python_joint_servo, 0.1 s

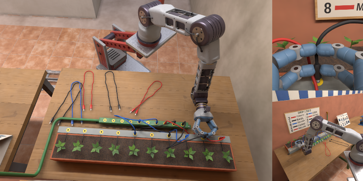R joints 15 62 102 36 -78 82, 939 -327 121, 64 -77 1, -77 -64 -1, 0, tips 18 -8 131, 18 6 129, -18 10 129, -18 -11 130. Torso joints 450. Base. Camera 810 -717 939, -33 36 -87, 72 69 1
arm.servo_j([0.256, 1.089, 1.788, 0.630, -1.369, 1.424])
arm.gripper.move(0.000)
arm.move_thumb(0.018, -0.008, 0.131)
arm.move_index(0.018, 0.006, 0.129)
arm.move_middle(-0.018, 0.010, 0.129)
arm.move_ring(-0.018, -0.011, 0.130)
torso.move(0.450)
base.move(0.000, 0.000, 0.000)

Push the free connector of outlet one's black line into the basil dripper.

arm.servo_j([0.255, 1.105, 1.780, 0.630, -1.375, 1.428])
arm.move_thumb(0.018, 0.012, 0.114)
arm.move_index(0.018, -0.021, 0.107)
arm.move_middle(-0.018, -0.017, 0.109)
arm.move_ring(-0.018, 0.017, 0.108)
